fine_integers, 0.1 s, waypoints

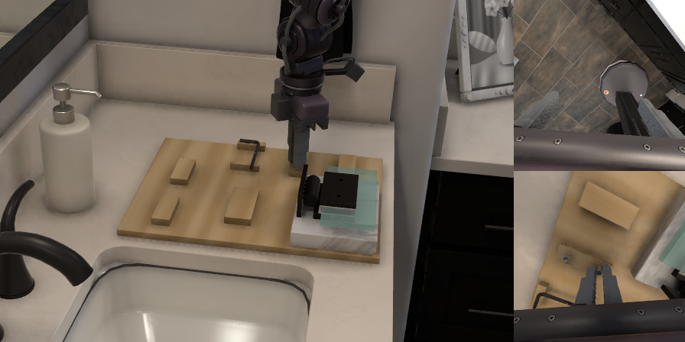R 198 -580 41, 0 0 -100, 15 99 0, 9. L 343 296 351, 0 0 -100, 0 -100 0, 110. Base. Camera 897 430 697, -46 -74 -49, -86 51 3
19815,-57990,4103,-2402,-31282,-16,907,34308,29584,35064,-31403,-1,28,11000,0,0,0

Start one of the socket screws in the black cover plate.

19843,-57948,6041,-2353,-31276,7,39,34290,29557,35071,-31411,1,14,11000,2,-32,-6
